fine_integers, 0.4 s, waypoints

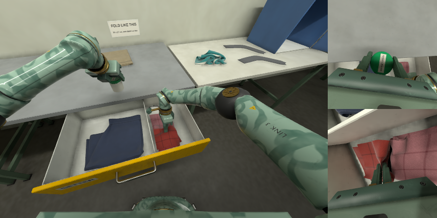R 495 -9 711, -32 -1 -95, 91 26 -31, 4. L 611 223 980, 57 1 -82, 2 -100 0, 55. Base. Head 0 50. Camera 182 0 1277, 64 0 -77, 0 -100 0
49507,-851,71124,-17427,-22849,2992,421,61063,22321,97984,-29940,-236,-9394,5548,0,0,0,4,8782

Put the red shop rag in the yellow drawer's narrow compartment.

50710,-538,70948,-17440,-22879,2927,4589,61081,22301,98029,-29981,-248,-9319,4923,16,-55,1,10,8782
